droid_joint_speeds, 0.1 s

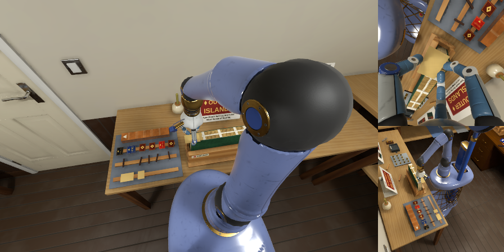R joints -23 2 -11 129 1 49 12, 366 64 1042, -1 0 -100, 100 -1 -1, 35, tips 0 -48 147, 12 7 146, -12 7 146. Torso joints 582. Base. Head -10 54. Camera 12 138 1597, 58 -10 -81, -18 -98 0

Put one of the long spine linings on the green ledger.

[0.21, 0.04, -0.17, -0.04, 0.02, 0.00, -0.40, 0.77, 0.000, 0.000, 0.000, 0.000, 0.000, 0.000, 0.000, 0.000, 0.000, 0.000, 0.000, 0.000, 0.00, 0.00, 0.00]
